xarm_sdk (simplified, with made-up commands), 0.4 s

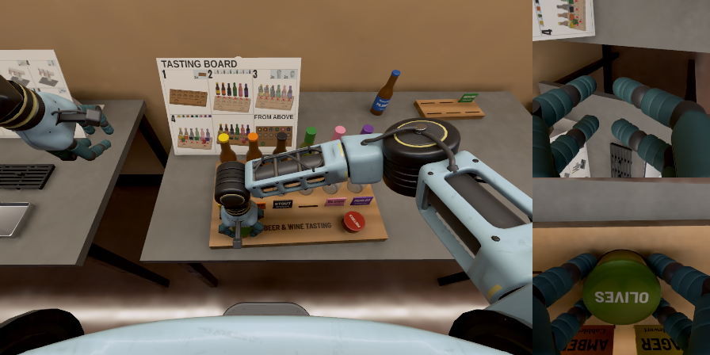R 348 64 868, -1 0 -100, -4 100 0, 37, tips 19 -26 131, 19 27 131, -19 27 131, -19 -26 131. L 420 331 1124, 39 0 -92, -92 0 -39, 12, tips 19 1 128, 19 -27 131, -19 -27 131, -19 0 125. Base. Head 0 57. Camera 123 2 1466, 54 0 -84, 0 -100 0
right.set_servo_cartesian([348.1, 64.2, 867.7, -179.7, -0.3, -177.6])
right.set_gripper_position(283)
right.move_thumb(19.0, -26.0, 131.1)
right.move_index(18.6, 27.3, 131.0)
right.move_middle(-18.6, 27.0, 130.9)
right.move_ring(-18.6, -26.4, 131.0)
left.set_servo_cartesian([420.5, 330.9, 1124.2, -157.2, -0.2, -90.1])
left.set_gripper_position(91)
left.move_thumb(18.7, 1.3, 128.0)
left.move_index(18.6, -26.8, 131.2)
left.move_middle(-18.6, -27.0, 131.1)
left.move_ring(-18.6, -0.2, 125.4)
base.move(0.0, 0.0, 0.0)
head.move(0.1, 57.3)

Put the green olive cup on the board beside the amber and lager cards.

right.set_servo_cartesian([348.0, 64.1, 872.0, -179.7, -0.3, -177.6])
right.set_gripper_position(558)
right.move_thumb(19.1, -44.0, 131.0)
right.move_index(18.6, 46.5, 131.0)
right.move_middle(-18.6, 45.1, 130.9)
right.move_ring(-18.6, -45.6, 131.0)
left.set_servo_cartesian([420.5, 330.9, 1124.2, -157.2, -0.1, -90.1])
left.set_gripper_position(95)
left.move_thumb(17.9, 2.0, 128.2)
left.move_index(18.6, -27.2, 131.4)
left.move_middle(-18.6, -27.4, 131.4)
left.move_ring(-18.6, -0.3, 125.4)
base.move(0.1, -0.1, 0.0)
head.move(0.2, 57.2)
